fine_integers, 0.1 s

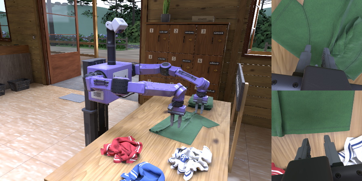R 584 -108 896, 0 0 -100, 100 3 0, 32. L 658 235 873, 0 0 -100, -100 -3 0, 26. Base. Camera 851 -1132 1414, -45 85 -29, 88 47 2
58408,-10807,89632,21861,22524,12,3235,65844,23541,87257,-22522,21899,14,2647,0,0,0

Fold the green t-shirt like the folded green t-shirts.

58519,-10810,89548,21880,22548,-3,3235,65945,23529,87157,-22520,21914,40,2647,5228,0,0
